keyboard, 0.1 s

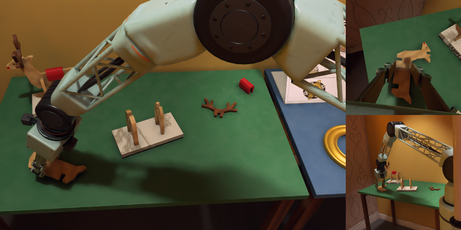R -378 814 556, -39 91 16, 38 0 92, 59. Camera 856, 1 73 68, 100 -1 0

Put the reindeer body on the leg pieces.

> r6 x9
